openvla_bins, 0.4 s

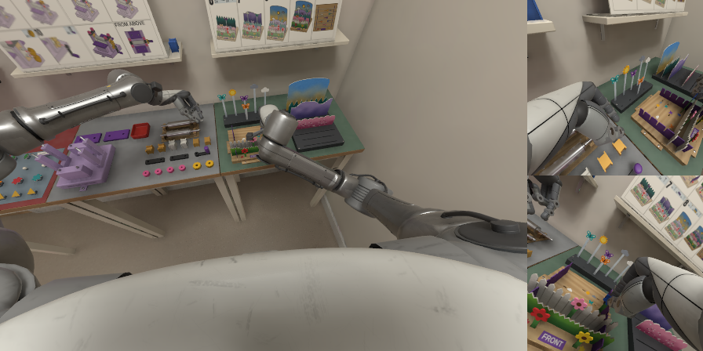R 3 -187 692, -4 22 97, -17 -96 21, 0, tips 18 45 133, 18 56 135, 7 48 68, -11 47 60. L -257 -228 693, 50 60 63, -23 79 -56, 3, tips 16 -37 134, 17 -65 136, 7 -47 80, -11 -43 71. Base. Camera 620, 0 -50 -86

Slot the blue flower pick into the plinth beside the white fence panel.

128 130 131 128 128 128 0 127 128 128 128 128 128 128 128 128 128 128 128 128 128 128 128 128 128 8 128 128 128 128 128 128 128 128 128 128 128 128 128 128 128
